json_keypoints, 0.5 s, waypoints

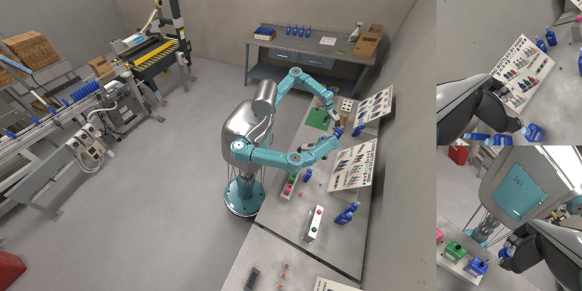R 372 53 270, 0 1 -100, -100 6 0, 21, tips 14 28 124, 22 64 125, 4 64 126. L 454 382 308, 0 0 -100, -97 26 0, 48, tips 15 -15 124, 21 -78 125, 4 -78 125. Base. Camera 333 -827 1308, -38 51 -77, 85 53 -7
{"right": {"points": [372.4, 51.7, 390.1, 392.7, 51.9, 270.1, 352.0, 54.5, 270.2], "thumb": [14.4, 28.3, 124.2], "index": [21.8, 64.1, 124.9], "middle": [4.2, 64.2, 125.9]}, "left": {"points": [454.3, 381.9, 428.5, 421.5, 390.2, 308.5, 487.2, 372.8, 308.5], "thumb": [14.9, -15.2, 124.3], "index": [21.1, -78.1, 125.4], "middle": [4.3, -78.3, 125.0]}, "base": [0.0, 0.0, 0.000]}

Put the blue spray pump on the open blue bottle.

{"right": {"points": [370.2, 52.0, 360.7, 383.3, 52.6, 240.7, 357.1, 54.3, 240.7], "thumb": [14.4, 36.2, 122.2], "index": [21.6, 60.3, 123.8], "middle": [4.5, 60.6, 124.4]}, "left": {"points": [454.4, 382.0, 428.4, 421.5, 390.4, 308.4, 487.5, 372.9, 308.5], "thumb": [14.7, -14.8, 124.3], "index": [21.0, -78.3, 125.5]}, "base": [0.1, 0.1, 0.000]}
